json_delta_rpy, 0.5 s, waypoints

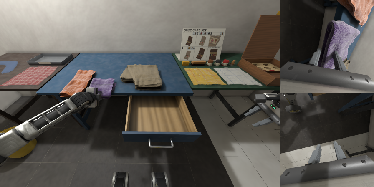R 338 -512 862, 9 0 -100, 100 0 9, 40. L 563 277 784, 77 -1 -64, 64 0 77, 40. Base. Head 0 45. Camera 121 0 1245, 71 0 -71, 0 -100 0

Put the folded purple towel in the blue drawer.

{"right": {"position": {"x": 0.3, "y": 0.1, "z": 0.0}, "rotation": {"roll": 0.1, "pitch": -0.4, "yaw": 0.0}}, "left": {"position": {"x": 11.5, "y": 0.4, "z": 11.8}, "rotation": {"roll": 0.1, "pitch": 0.7, "yaw": 0.0}, "grip": 0.18}, "base": {"forward": 0.1, "left": 0.0, "turn_left": 0.0}, "head": {"pan": 0.0, "tilt": -0.1}}
